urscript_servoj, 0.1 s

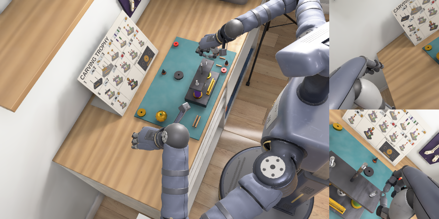R joints 39 72 -53 128 43 -64 52, 462 -280 972, 0 0 -100, 99 11 0, 2, tips 18 35 106, 18 60 107, 7 44 67, -10 41 60, -22 41 54. L joints 73 63 -49 133 68 -98 60, 447 240 1162, 0 0 -100, -100 0 0, 96, tips 15 12 123, 21 -106 124, 4 -106 125, -13 -107 122, -28 -104 102. Torso joints 763. Base. Camera 151 502 2114, 30 -36 -88, -90 -41 -13
servoj([0.6726, 1.2649, -0.9199, 2.2397, 0.7505, -1.1153, 0.9087]) # right
rq_move(249) # right
set_thumb([0.018, 0.035, 0.106]) # right
set_index([0.018, 0.060, 0.107]) # right
set_middle([0.007, 0.044, 0.067]) # right
set_ring([-0.010, 0.041, 0.060]) # right
set_little([-0.022, 0.041, 0.054]) # right
servoj([1.2677, 1.1027, -0.8481, 2.3300, 1.1823, -1.7088, 1.0515]) # left
rq_move(0) # left
set_thumb([0.015, 0.012, 0.123]) # left
set_index([0.021, -0.106, 0.124]) # left
set_middle([0.004, -0.106, 0.125]) # left
set_ring([-0.013, -0.107, 0.122]) # left
set_little([-0.028, -0.104, 0.102]) # left
set_torso([0.763])
set_base([0.000, 0.000, 0.0000])

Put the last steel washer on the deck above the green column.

servoj([0.6732, 1.2579, -0.9214, 2.2394, 0.7465, -1.1209, 0.9111]) # right
rq_move(255) # right
set_thumb([0.018, 0.036, 0.105]) # right
set_index([0.018, 0.058, 0.107]) # right
set_middle([0.007, 0.044, 0.068]) # right
set_ring([-0.010, 0.041, 0.059]) # right
set_little([-0.021, 0.040, 0.055]) # right
set_base([0.000, 0.000, -0.0002])
